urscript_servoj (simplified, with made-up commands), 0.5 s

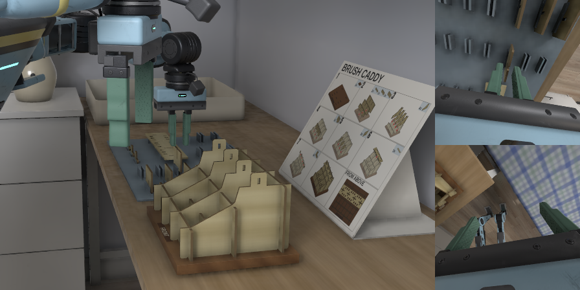R joints 145 54 -88 107 -70 105 -124, 462 -276 1042, 0 1 -100, 1 -100 -1, 110. L joints 136 88 -107 119 89 -87 -36, 393 449 847, -1 0 -100, -93 -38 1, 18. Torso joints 339. Base. Camera 637 -994 1200, -10 96 -24, 99 11 2
right: servoj([2.5339, 0.9481, -1.5401, 1.8753, -1.2178, 1.8372, -2.1710])
right: rq_move(0)
left: servoj([2.3702, 1.5326, -1.8733, 2.0833, 1.5554, -1.5252, -0.6347])
left: rq_move(213)
set_torso([0.339])
set_base([0.000, 0.000, 0.0000])

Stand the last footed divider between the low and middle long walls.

left: servoj([2.2997, 1.5328, -1.9065, 2.0889, 1.4931, -1.4311, -0.6237])
set_base([0.000, 0.000, 0.0003])
